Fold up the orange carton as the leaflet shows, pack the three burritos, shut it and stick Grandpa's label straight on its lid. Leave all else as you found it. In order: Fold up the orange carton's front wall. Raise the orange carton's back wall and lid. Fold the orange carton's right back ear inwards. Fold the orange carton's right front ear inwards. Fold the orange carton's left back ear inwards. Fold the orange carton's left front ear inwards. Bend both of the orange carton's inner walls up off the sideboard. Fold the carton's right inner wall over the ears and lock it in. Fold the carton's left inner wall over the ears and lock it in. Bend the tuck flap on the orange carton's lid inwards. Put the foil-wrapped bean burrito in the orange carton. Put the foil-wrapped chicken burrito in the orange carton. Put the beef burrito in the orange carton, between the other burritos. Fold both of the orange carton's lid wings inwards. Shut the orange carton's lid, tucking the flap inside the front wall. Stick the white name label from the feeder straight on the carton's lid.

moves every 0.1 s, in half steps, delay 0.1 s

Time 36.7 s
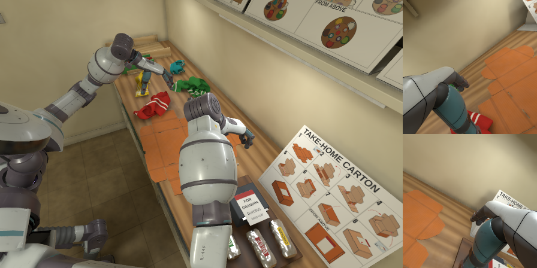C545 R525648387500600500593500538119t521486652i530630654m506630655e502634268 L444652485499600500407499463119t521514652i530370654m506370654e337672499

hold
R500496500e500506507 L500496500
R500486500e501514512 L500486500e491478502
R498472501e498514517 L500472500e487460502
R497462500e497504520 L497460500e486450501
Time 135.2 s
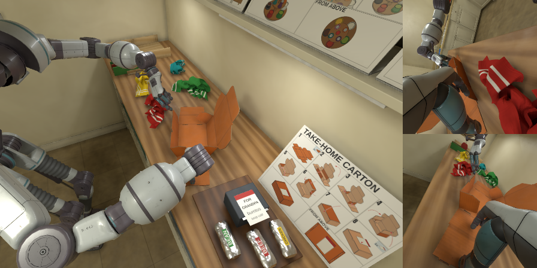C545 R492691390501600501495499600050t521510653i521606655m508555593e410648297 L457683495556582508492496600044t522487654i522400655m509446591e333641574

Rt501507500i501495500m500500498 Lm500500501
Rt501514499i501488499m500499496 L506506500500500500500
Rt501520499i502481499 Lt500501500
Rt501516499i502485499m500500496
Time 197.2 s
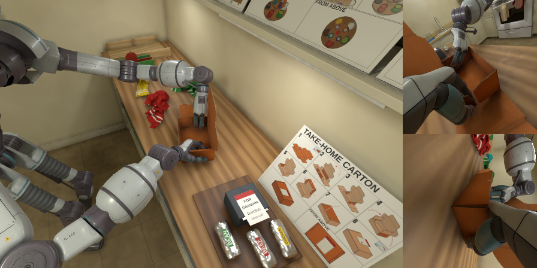C545 R504690407578563505494500600004t519555651i529579653m506581653e399653288 L495691465494600499493500600002t522452651i530430654m506429653e398653528

R504554494 L482444502502494468500t500512501i500491500m500492500
L480436498502496470500t500513502i500494501m500495501
L472428492502498478500t500510501
L462426482500500484500t500502501
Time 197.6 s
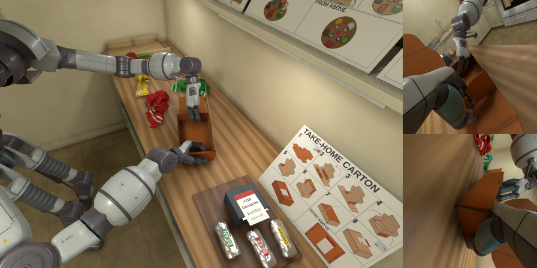C545 R504690406580560506493499600005t519553651i528579653m506578652e397655287 L491678465516599502489500599023t521464653i530421654m506421654e390652538

L444454462500500488500t500498500
L430486444500500492500
R506546500498500488500t505523490i501485496 L424510434500500494500
R508540502498500494500 L426514430500500492500
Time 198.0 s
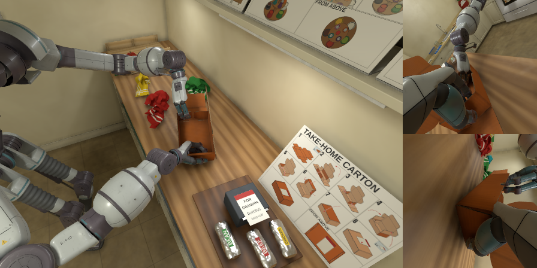C545 R504690406581558507493499600005t519552651i528579653m506577652e396655286 L478668456525597503489500599023t521464653i530421655m506421654e384651544

R508536502500500498500 L428520426500500492500
R510530496498502500500 L431528422500502494500
R514524492496506504500 L457550420t501497500i501497501e496532480
R514520492498504506500 L492570430
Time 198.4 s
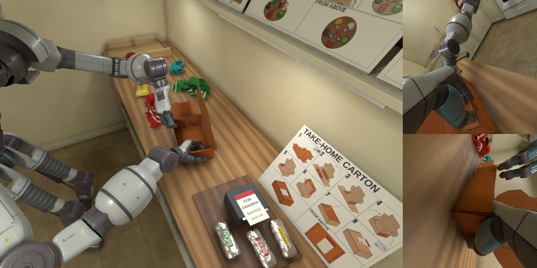C545 R504690407578562507492498600004t517555650i529578653m506581652e398654287 L463672441531595504489500599023t521464653i530421655m506421654e379657545

L518562454
R506518498 L528540480
L530530496m500494504
L530512502m500497502
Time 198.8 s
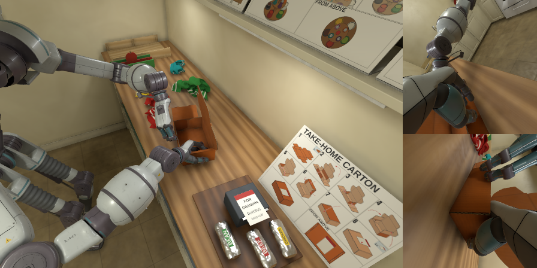C545 R505690406577563506494498600004t517555650i529578653m506581653e398654288 L466682432531595504489500599021t521463653i530420655m506422653e381662539

L522504502m500497502
R498520500 Lm499495503
Lm499494503
Lm499493503
hold
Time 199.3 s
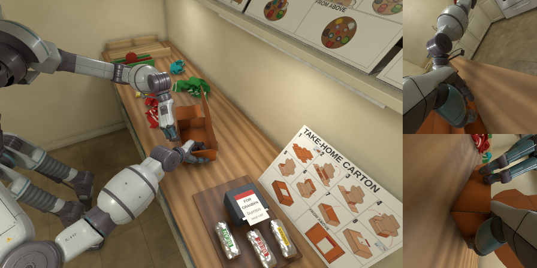C545 R506690406577563505495499600004t517554651i529577653m506581653e399654288 L468682433530595503489500599021t521463653i530420655m506424654e382662538

R496526502500494498500 Lm499492503
R496532500500490494500
R496538500500486494500 Lm499492503
R496544498500484492500
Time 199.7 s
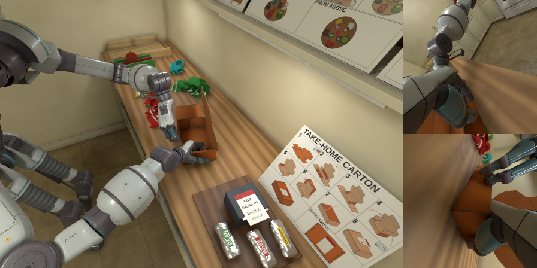C545 R506690406578562506493499600004t517554651i529577653m506580653e399654288 L468682433531595503489500599022t521463653i530420655m506421655e382662538

R496550498502484488500
R494554498502482486500
R494556498502480484500 Lm499498501
R494556498502480480500
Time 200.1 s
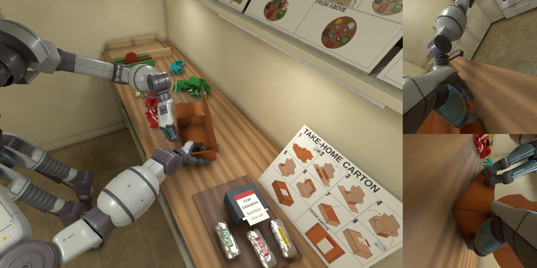C545 R506690406578562510488499599005t517552651i528576653m506578652e400650287 L468682433531595503490500599024t521463653i530420655m506416656e382662538

Lm499501500
R494556500
R494554500504486482500 Lm499503499
Lm499504499
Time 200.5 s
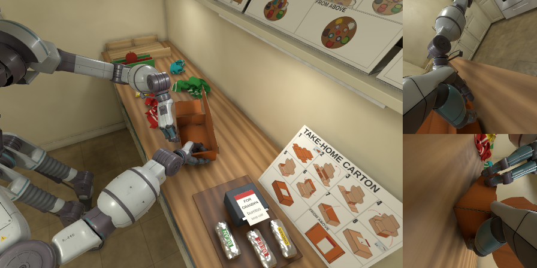C545 R506690406578561512485499599005t518552651i528577653m506577652e400648286 L468682432531595503490500599024t521463653i530420655m506416656e382662538

Lm499504499
Lm499505499
Lm499505499
Lm499506499
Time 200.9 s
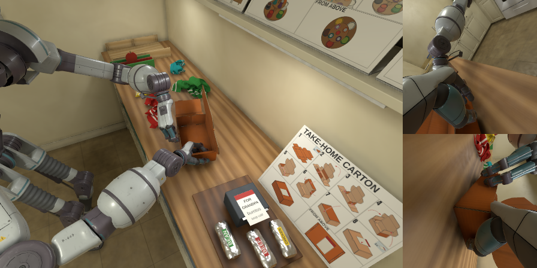C545 R506690406578561513485499599005t518552651i528577653m506577652e401648285 L468682432531595503490500600024t521463653i530420655m505417655e382662537

hold
Lm500506498
Lm500506498
Le504476516
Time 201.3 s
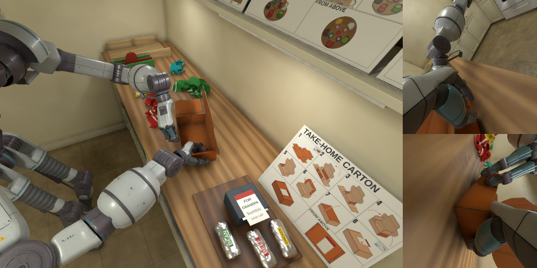C545 R506690406578561513484499599005t518552652i528577653m506577652e401647285 L468682432530595503490500600023t521463653i530420655m505419655e382662537

Lm500506498e510452530
Le514440536
L512504506e514440534
Le512440530
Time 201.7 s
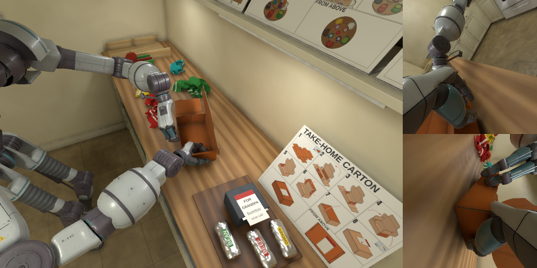C545 R506690406578561514484499599005t518552652i528577653m506577652e401647285 L468682432531595503490500599022t521463653i530420655m506421654e384655542

Le512440528
L512504504e512440524
L512504504e512442522
Le512444520
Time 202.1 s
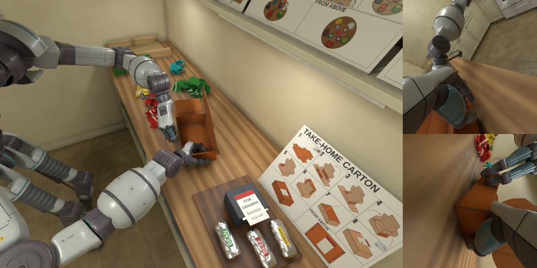C545 R506690406578561514484499599005t518552652i528577653m506577652e401647285 L468682432531595503490500599022t521463653i530420655m506422654e387643547

Lm500503499
hold
hold
R494546502500492490500 L492490502500494502500t500502500i500499500m499501500e494488510
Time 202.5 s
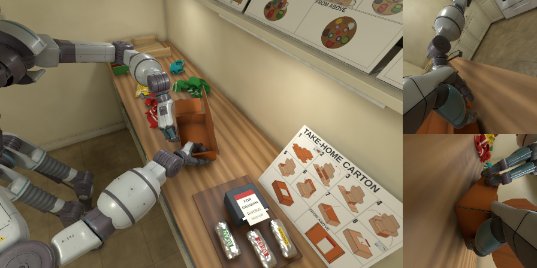C545 R506690406578561514484499599005t518551652i528577653m506577652e401647285 L468682432531595503490500599022t521463653i530420655m506422654e389636549

R496536502500492498500 L474476498498488502500t500505500i500495500m499497500
R496526502500494502500 L476466496496478506500t500509500i500492500m500490501
R496520502500496506500 L490468500496470510500t500511500i500490500m500487501
R496518504 L500466502496466510500t500511500i500489500m500486501
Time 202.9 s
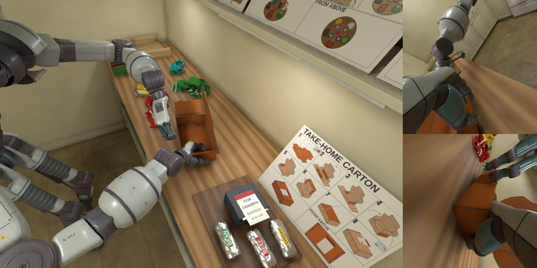C545 R506690406576564513484499599004t517553651i528577653m506578652e402645285 L463677432528596505478501598033t521469653i530415655m505417654e387634551

R496518502500494502500 L502468504496464510500t500511500i500489500m500487500
L500468504496464512500
L502468504494464512500
L506474506494464510500
